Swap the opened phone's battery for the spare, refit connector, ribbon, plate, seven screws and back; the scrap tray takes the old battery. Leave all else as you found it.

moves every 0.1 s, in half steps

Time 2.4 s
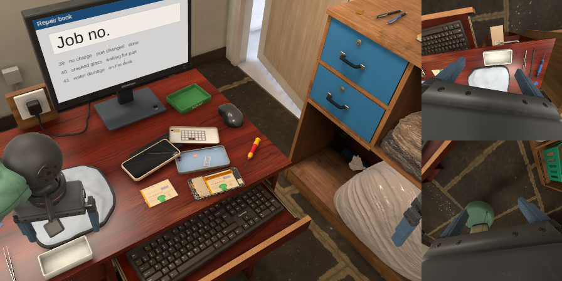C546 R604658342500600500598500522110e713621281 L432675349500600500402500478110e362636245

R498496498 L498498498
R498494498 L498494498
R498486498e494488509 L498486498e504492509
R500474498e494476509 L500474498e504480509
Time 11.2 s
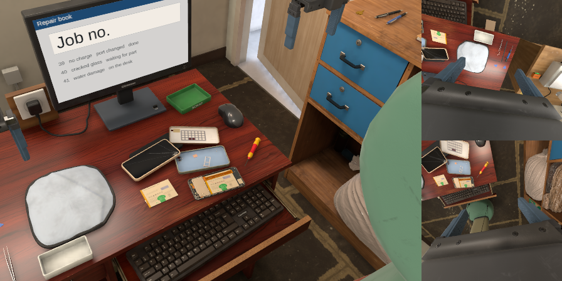C546 R556610433500600500585500553110e679573412 L411627349500600500415500447110e360589235

E513503
E529508
E537510
E529508
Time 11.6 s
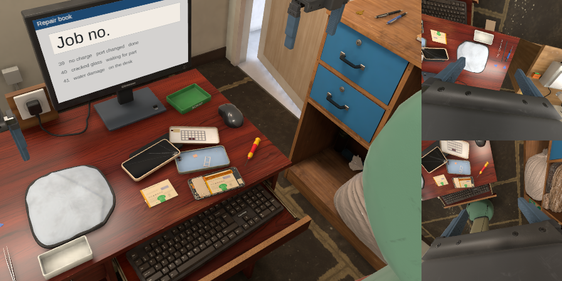C546 R556610433500600500585500553110e679573412 L411627349500600500415500447110e360589235

hold
hold
hold
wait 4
R498498496
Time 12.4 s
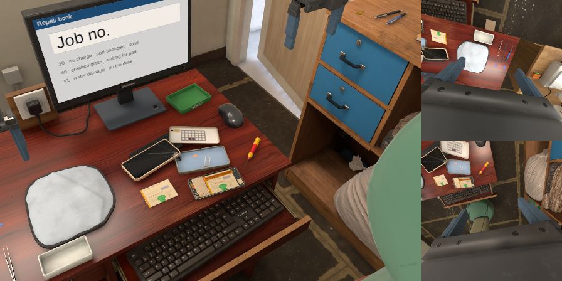C546 R556610433500600500585500553110e679573412 L411627349500600500415500447110e360589235

R495500493499502502500
R492502491496506505500
R488504487492508506500
R482506481488510508500
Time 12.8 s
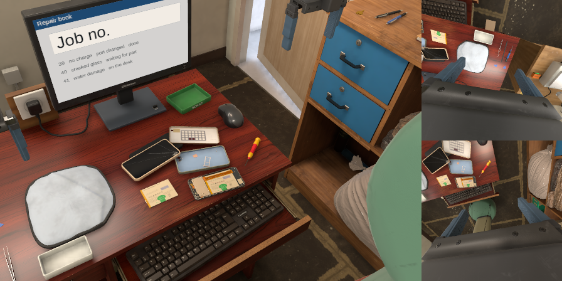C546 R554611431498600497586504550110e679574412 L411627349500600500415500447110e360589235

R476506476487514509500
R472508471484518513500e492500506
R468508467480522514500e489498506
R462506465477524514500e487500509
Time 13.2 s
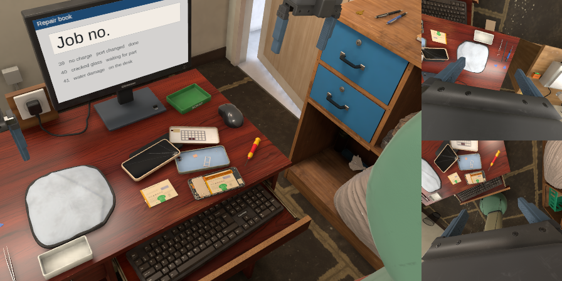C546 R548613426488598486591516538110e678574412 L411627349500600500415500447110e360589235

R459506462473528513500e488504511
R455504461468532515500e489504509
R452500458464536514500
R447494457459540514500
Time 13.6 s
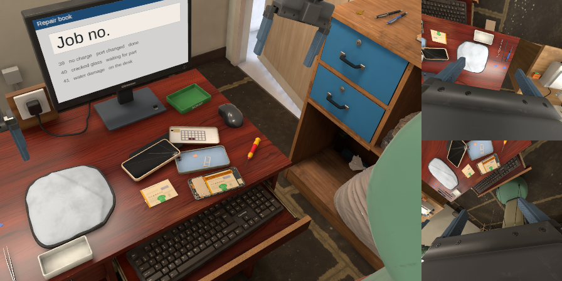C546 R538615418473591469594531511110e677575413 L411627349500600500415500447110e360589235

R446490459455542512500e488508511
R443486459451546511500e485508511
R440480462445550508500e485508511
R438476468438554505500e488508511
